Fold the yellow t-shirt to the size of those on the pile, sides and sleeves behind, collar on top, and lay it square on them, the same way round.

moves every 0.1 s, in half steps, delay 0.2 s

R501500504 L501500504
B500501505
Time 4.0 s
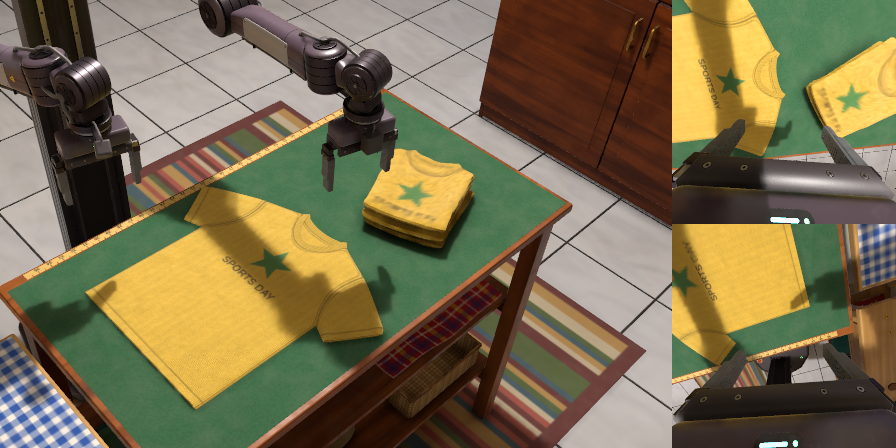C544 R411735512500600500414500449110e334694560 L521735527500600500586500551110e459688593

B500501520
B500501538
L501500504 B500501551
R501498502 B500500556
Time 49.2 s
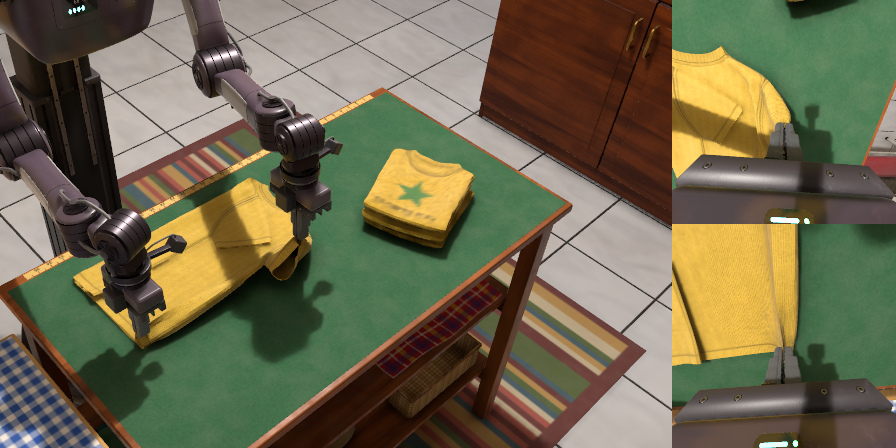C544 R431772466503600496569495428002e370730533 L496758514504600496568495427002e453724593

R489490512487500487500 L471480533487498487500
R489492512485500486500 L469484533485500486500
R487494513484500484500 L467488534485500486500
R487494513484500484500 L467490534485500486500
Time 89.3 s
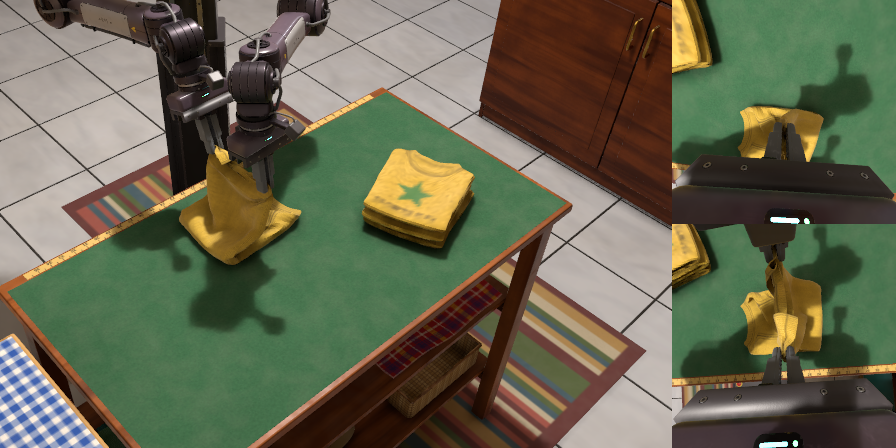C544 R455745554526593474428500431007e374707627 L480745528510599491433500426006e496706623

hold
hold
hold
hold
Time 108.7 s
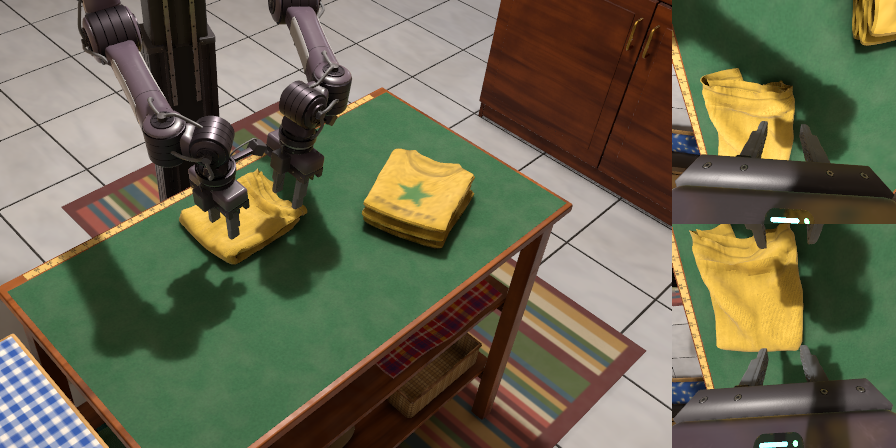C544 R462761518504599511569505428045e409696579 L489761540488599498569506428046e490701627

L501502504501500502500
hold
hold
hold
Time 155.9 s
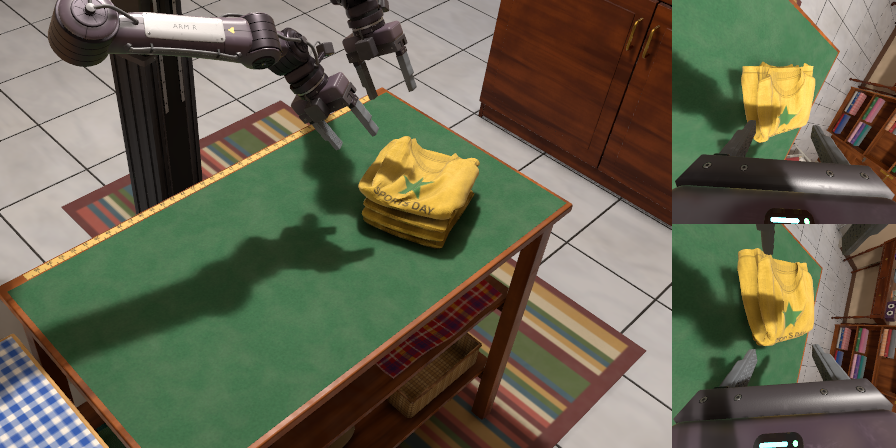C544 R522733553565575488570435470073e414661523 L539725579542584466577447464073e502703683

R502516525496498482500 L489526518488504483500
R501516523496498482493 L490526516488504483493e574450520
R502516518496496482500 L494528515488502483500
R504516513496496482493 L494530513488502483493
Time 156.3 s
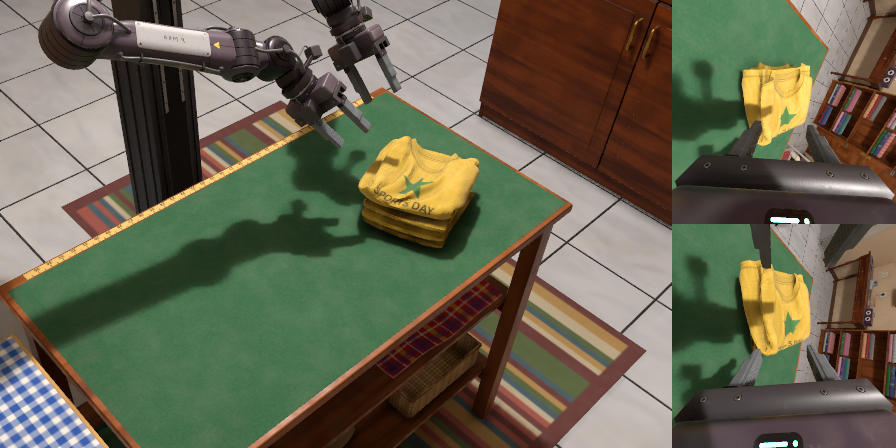C544 R521736558574566487562426473058e411664524 L535730583552574458568434467058e515695696

R506518513496498482500e498512507 L496530512490502482500
R506520511494498483494 L497530511490504482494
R508518510494498483500 L500530506490504482500
R507518508497498484496 L502530506490502482496
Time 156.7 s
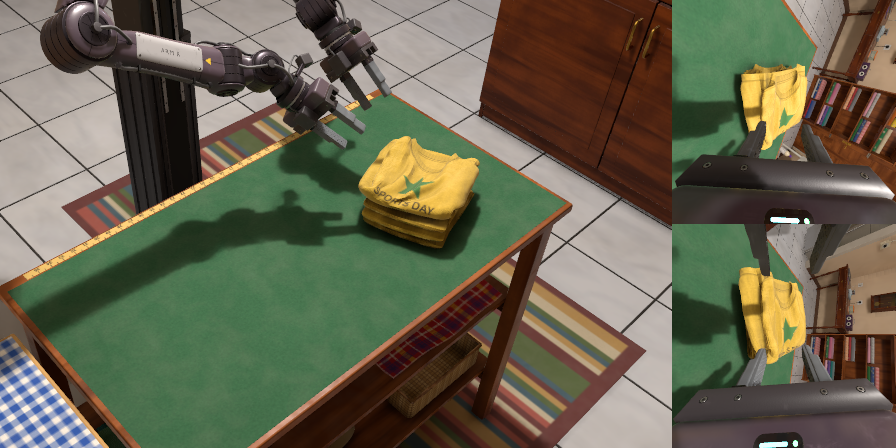C544 R521739562582555487552418478044e410668526 L534735586561562451557422473044e529684695

R508518506498498488500 L501528502490502482500
R509520501497500492500 L503528501491502484500
R511524501 L504530501493502492500
R511528501 L506532500497500497500
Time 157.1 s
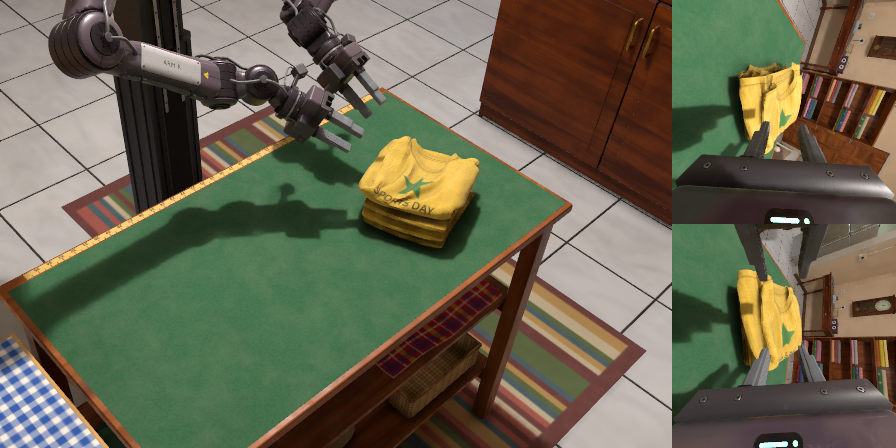C544 R522742563588546487543412481040e412673529 L533741587567549444545413479040e531683687

R511528501 L510532499
R509528497 L511532496500500500500
R511526496 L513532496
R511526494 L513530496
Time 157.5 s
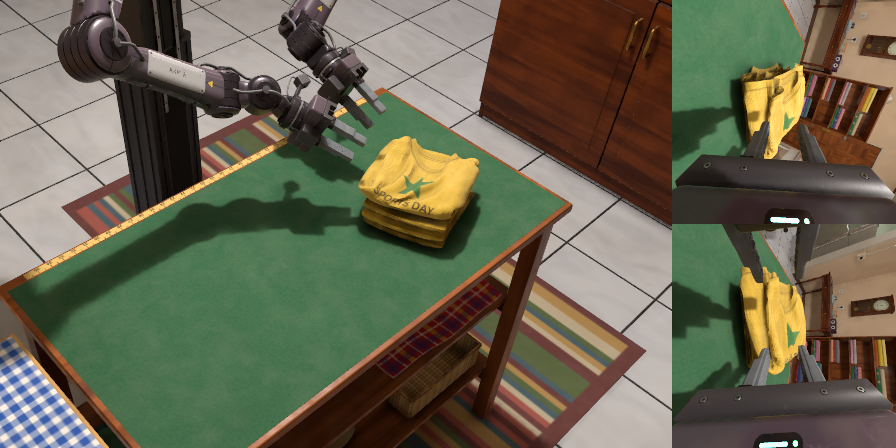C544 R524748563588545487543412481040e414676532 L534747587569545443543412481040e529685685

R511524494 L513528496
R509520497 L511524496
R506514498 L508516499e500502487
hold
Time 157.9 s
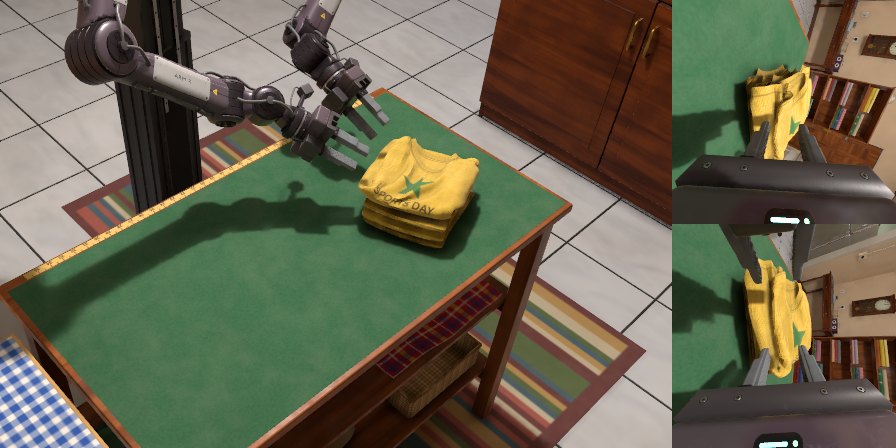C544 R526753561588545487543412481040e416678533 L537753586569545443543411481040e527687684

hold
hold
R504502501
R506506500 L506506498
R510508499 L509508497
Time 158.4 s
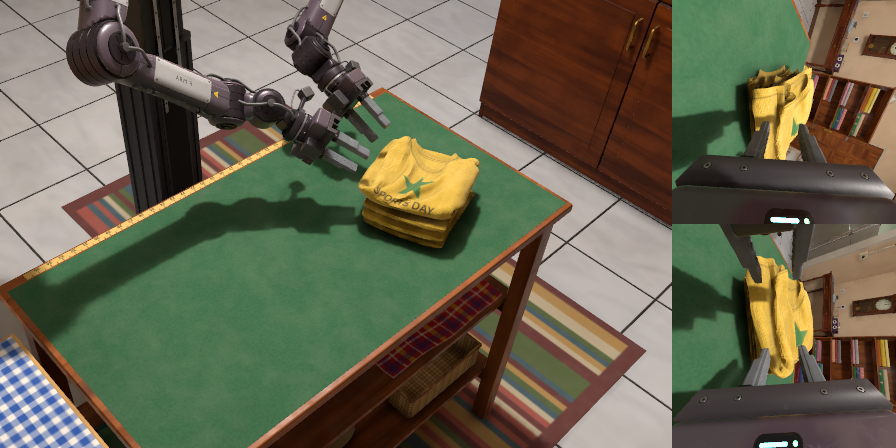C544 R526754561588545487543412481040e417679534 L537754585569545443543412481040e527687684

R509510497 L511510496
R509510497 L511510496
R510508499 L509510497
R510508499 L509510497
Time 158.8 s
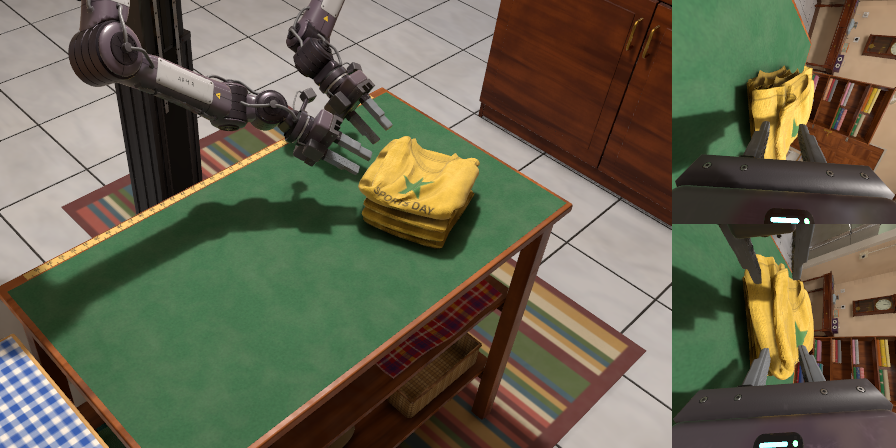C544 R527754561588545487543412481040e418680534 L538755585569545443543412481040e527687684

R511510496 L511510496
R511510496 L511510496
R510508499e504492494 L512508498501502502500
R509508497e504492494 L512508498
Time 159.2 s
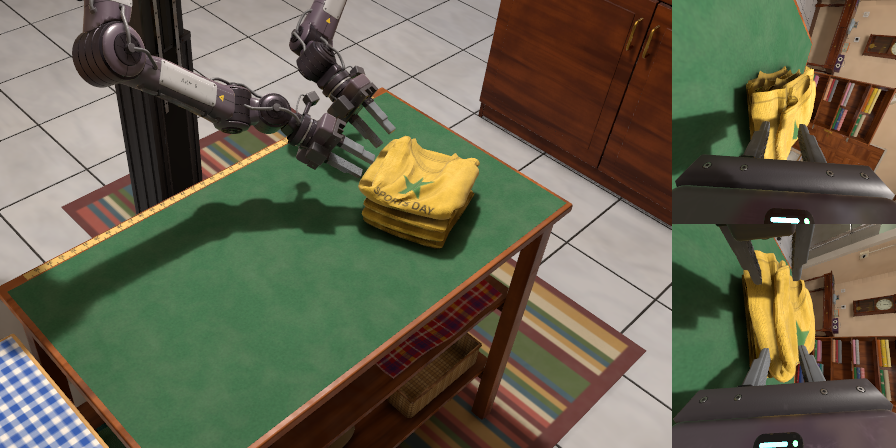C544 R529756560588545487543412481040e419680535 L540756584569545443543412481040e527688683

R511508496 L514508497500500500500
R512508498 L511510496
R511508496 L511508496
R509508497 L511508496
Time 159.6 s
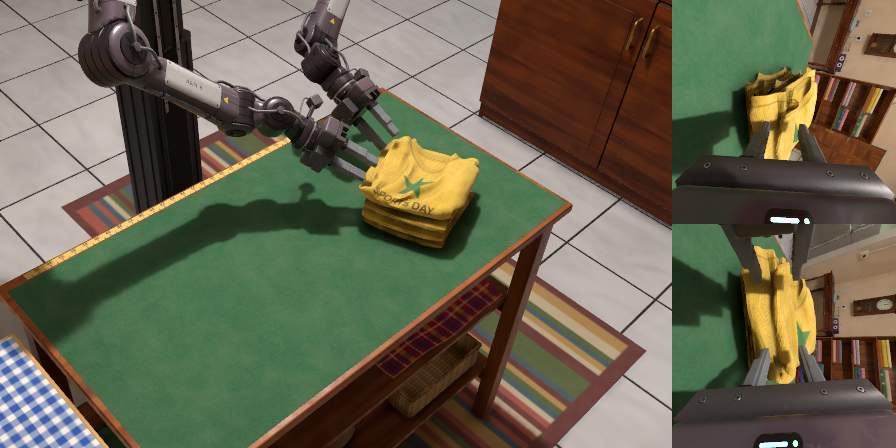C544 R531757559588545487543412481040e421680535 L542757583568546443543412481040e527687684

R510508499 L511508496
R512508498 L511508496
R511508496 L513508496
R511508496 L514508497
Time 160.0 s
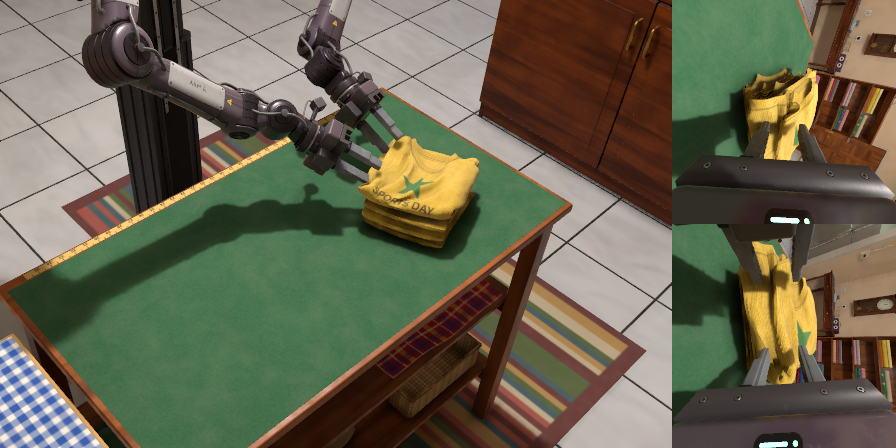C544 R533758558588545487543412481040e422681536 L544758582568546443543412480040e526688683

R513506496 L514508497
R513506496 L514506497
R512506498 L513504496
R512506498 L513504496
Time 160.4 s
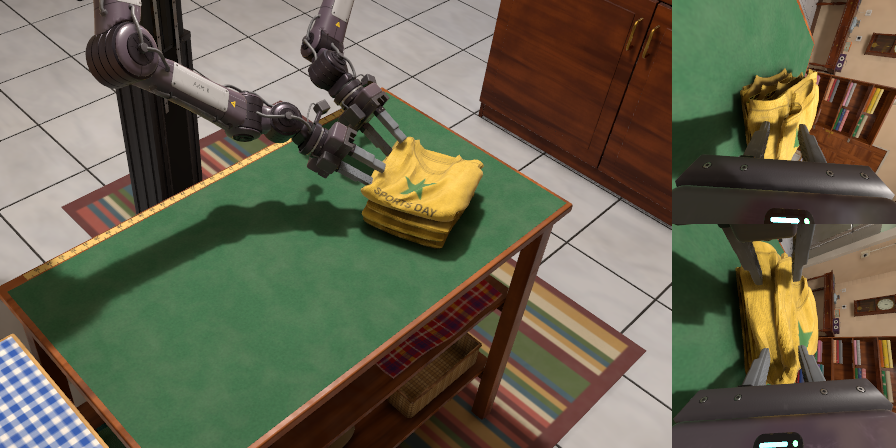C544 R535759557588545487543412481040e424681536 L546759581568546443543412480040e526688683

R513506496 L513506496
R513506496 L515504495
R513506496 L515504495
R513504496 L513504496
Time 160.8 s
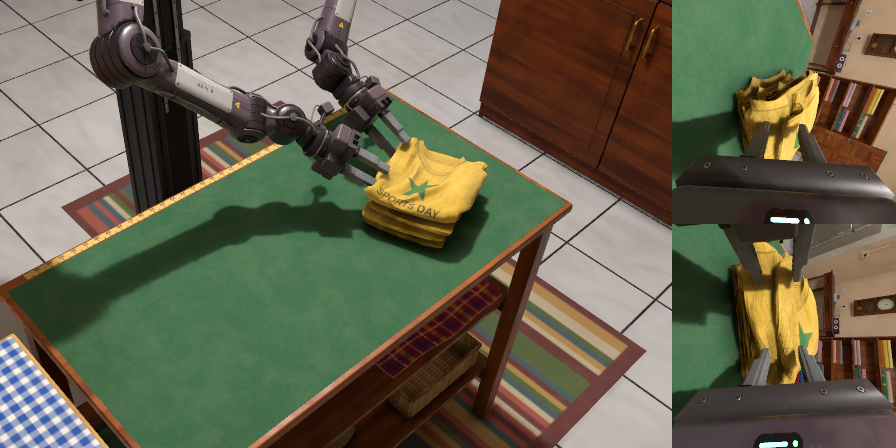C544 R537759557588545487543412481040e425682537 L548760580568546443543412480040e526688682

R511504496 L511504496
R512504498 L513504496
R510504499
L506504498
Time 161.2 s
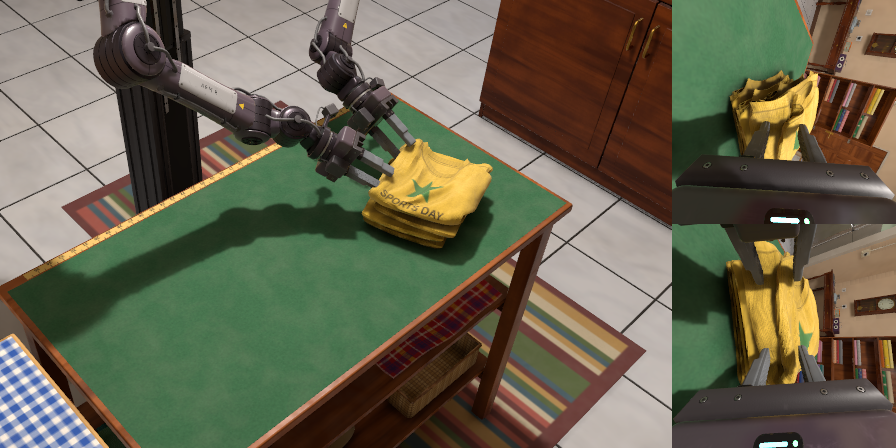C544 R539760555588545487543412481040e426682537 L551760579568546443543412480040e527687682

hold
hold
hold
hold
hold
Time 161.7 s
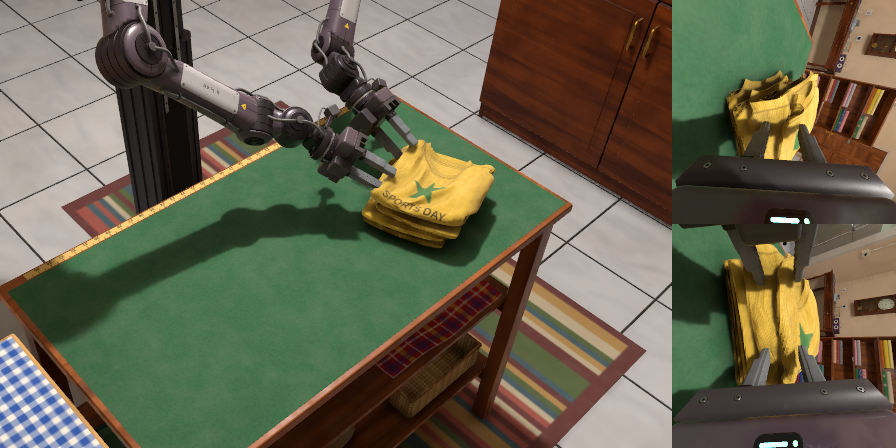C544 R540760555588545487543412481040e427682537 L552760579568546443543412480040e527687682

R501498502 L501500502
R497494503 L497494503
R495490504 L494490506
R491488505503498501500 L490488508
R487486506 L486484509
R485486507500500500500 L482484508e508492497
